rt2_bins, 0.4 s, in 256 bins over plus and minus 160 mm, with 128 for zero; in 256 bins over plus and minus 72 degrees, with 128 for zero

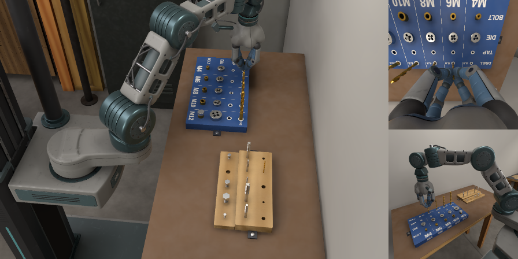R 521 387 98, 0 0 -100, 70 71 0, 0, tips 0 -9 158, 11 0 158, 0 10 159, -9 0 158. Base. Camera 510 -789 980, -9 70 -71, 99 12 -2

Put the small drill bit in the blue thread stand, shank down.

0 128 128 121 128 128 128 255 128 128 128 128 128 128 128 128 128 128 128 128 128 128 128
